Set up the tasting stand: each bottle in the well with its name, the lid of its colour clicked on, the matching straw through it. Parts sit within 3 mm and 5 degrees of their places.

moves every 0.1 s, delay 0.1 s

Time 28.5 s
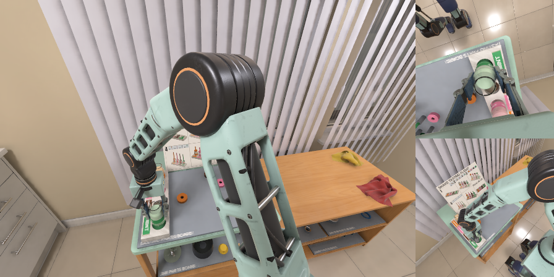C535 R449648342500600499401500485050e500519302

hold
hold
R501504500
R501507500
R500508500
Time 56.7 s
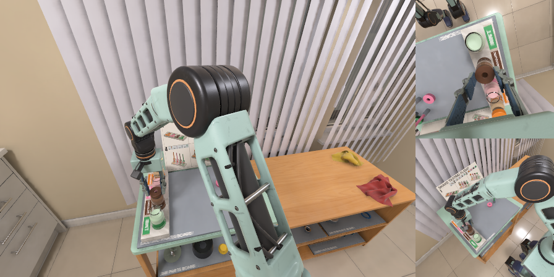C535 R445639361499600500401499485047e498523308

R500503500
R500506500500500500514
R500505500
hold
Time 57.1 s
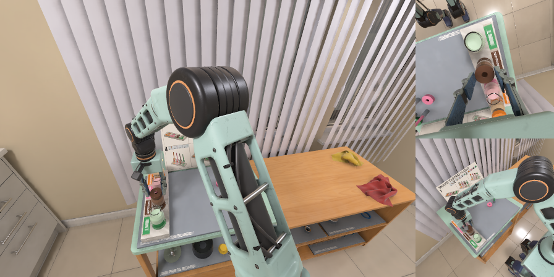C535 R445641362499600500401499485060e497524308

hold
hold
hold
R504489501500499500500
R509479504500496500506
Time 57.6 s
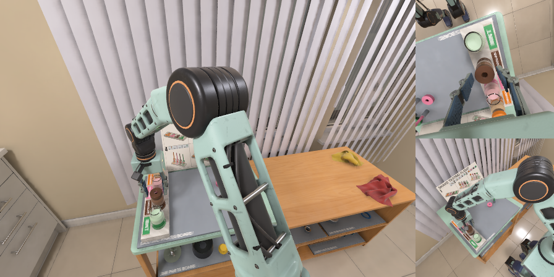C535 R445641361499600499401499485061e497524308

R521482511500491500500
R533493517500486500500
R539500521500483500500
R540502521500482500500e523500510
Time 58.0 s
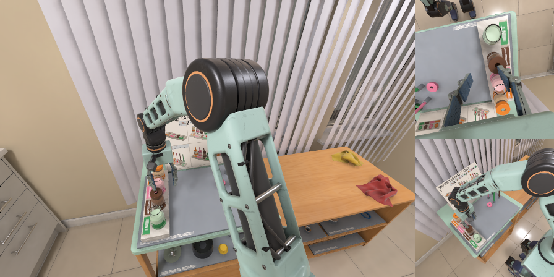C535 R456635367499600500405499469067e503521307

R539504520500483500500
R539505520500483500500
R539506520500483500500
R539507520500483499500
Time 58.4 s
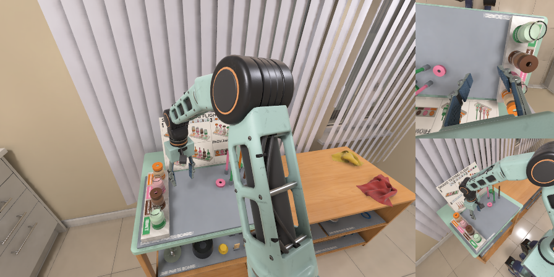C535 R473636376499600500416499445067e513522311

R539508520500483499500
R539509520500483500500
R539510520500483500500
R539512520500483500500
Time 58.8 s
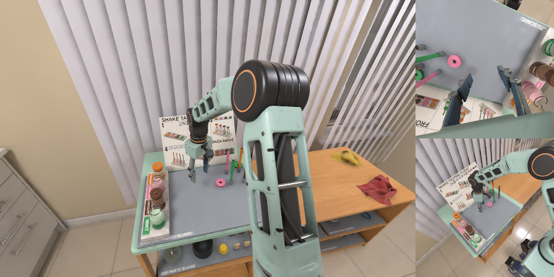C535 R490640385499600499434499425067e521524316

R539515521501483499500
R539518520501483499500
R533521517500485500500
R527523514500488500500
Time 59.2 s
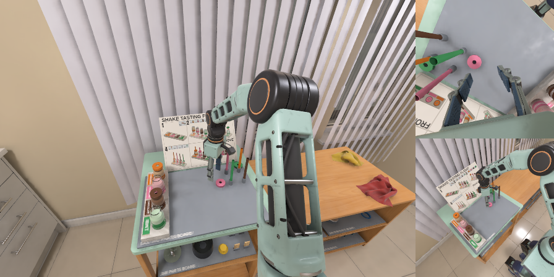C535 R508648394499600499457499410067e532531324

R517521509501492500500
R508515505
R503507501
hold
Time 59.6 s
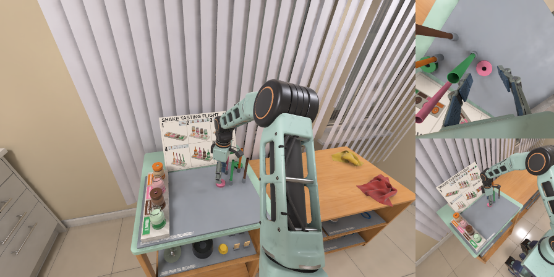C535 R513655397499600500464499407067e535535328

R500500500
hold
hold
hold
R500515500
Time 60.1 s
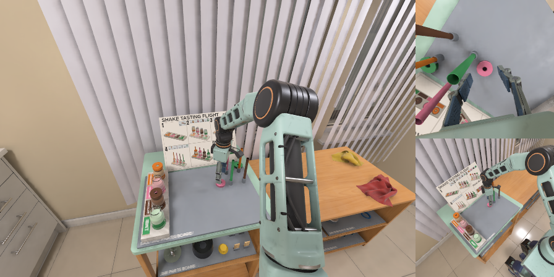C535 R513655397499600500463499407067e534535328

R500529500500500500490
R500529500
R500518500
R500508500
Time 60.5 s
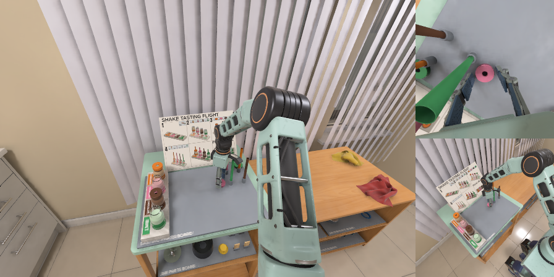C535 R513665397499600500463499407057e534540331

hold
hold
R500500499500500500479
hold
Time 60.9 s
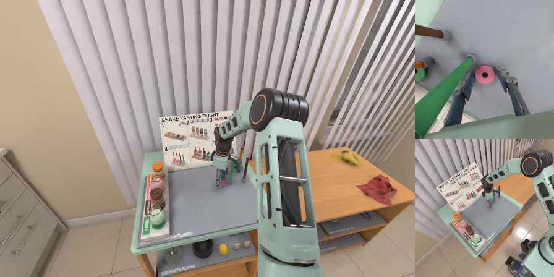C535 R513666397499600500463499407057e534541332

R500500500
hold
hold
hold
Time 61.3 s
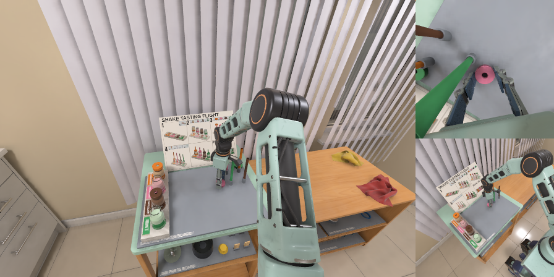C535 R513666397499600500463499407047e534541332

R500499500
R500492500
R500483500
R500475500
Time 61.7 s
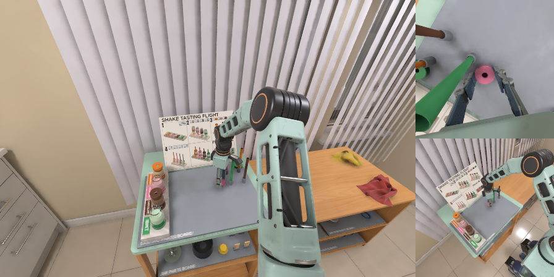C535 R513664397499600500463499407047e534540332

R500473500
R500483500
hold
hold
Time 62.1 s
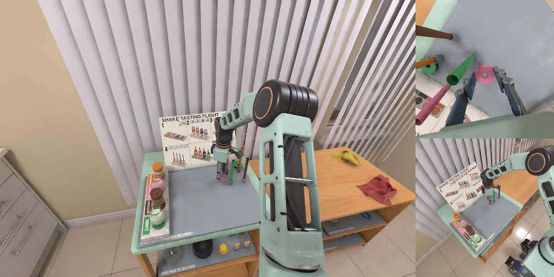C535 R513655397499600500463500407047e534535328

R500500500
hold
R496492499
R490480498
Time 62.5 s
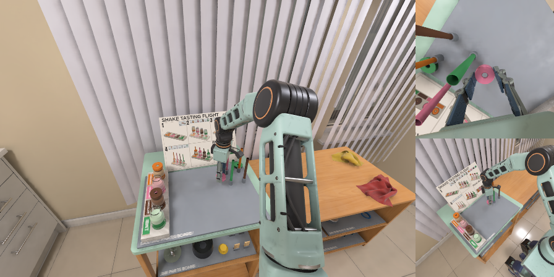C535 R513654397499600500463499407047e534535327

R479471496500501500500
R466469493500502499500
R456472491500503499500
R451477489499504500500
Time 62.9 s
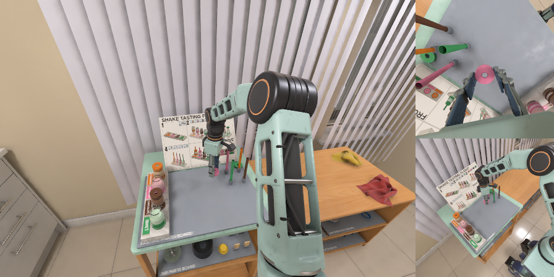C535 R502643395500600500461500408047e530530323

R449481488499504501500
R448484489500503500500
R447487489500503500500
R446489488500504500500
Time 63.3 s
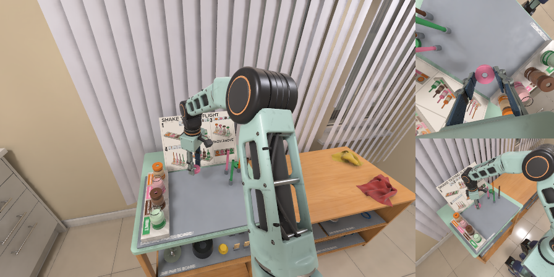C535 R479635390500600500456500410047e520528320

R447492488500504501500e479505501
R446493488500503501500
R448496489500503501500
R451499490500503500500
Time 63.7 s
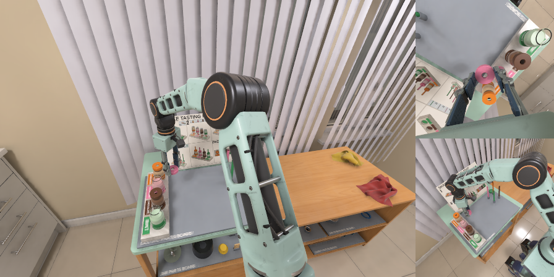C535 R456631384500600500452499413047e509530321

R461502491500503500500
R474506494
R488505498500501501500
R496503500
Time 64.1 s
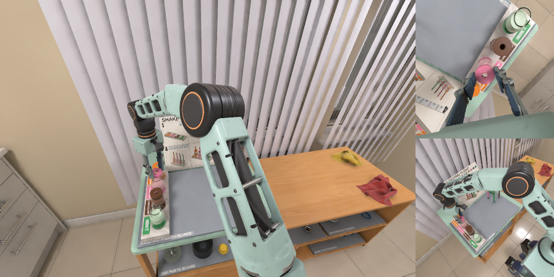C535 R441632381500600499448499414047e500534322

hold
hold
hold
R500507500
R500514500
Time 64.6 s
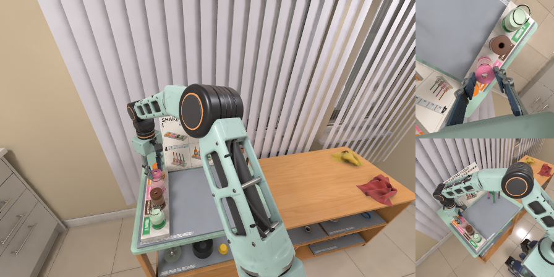C535 R441633381499600499448499415047e499534322

R500514500
R500509500
R500507500
R500508500
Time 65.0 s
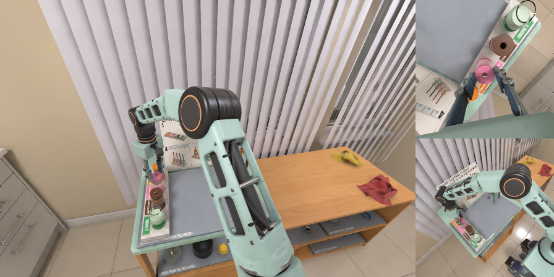C535 R441638381499600499448499415047e498536323

R500509500
R500509500
R500508500
R500509500
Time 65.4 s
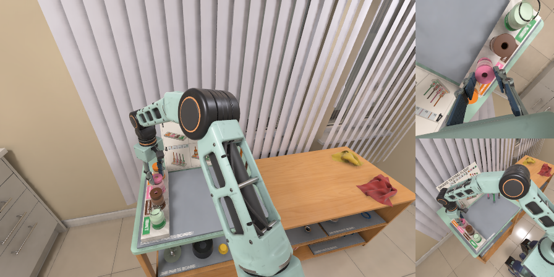C535 R441640381499600500448499415047e498537324

R500509500
hold
hold
R500501500500500500500
R501495500
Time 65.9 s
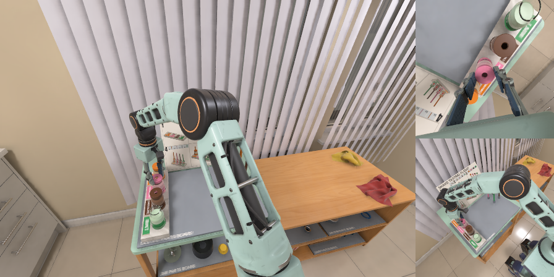C535 R441641381499600500448499414047e498537324

R501493500
R500494500
hold
hold
